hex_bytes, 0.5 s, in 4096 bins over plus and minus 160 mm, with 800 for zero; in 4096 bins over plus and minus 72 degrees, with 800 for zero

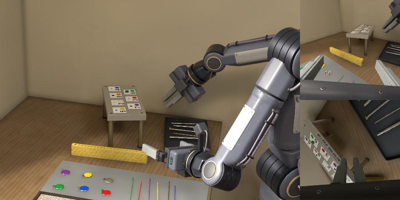R 91 618 1467, -58 77 26, 61 62 -49, 13. L 76 620 1163, -53 17 83, 85 15 51, 110. Camera 760, 2 39 92, 100 -6 0

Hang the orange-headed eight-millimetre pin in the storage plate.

9839ED7F76EA7F6BBEE20800800800800800800000
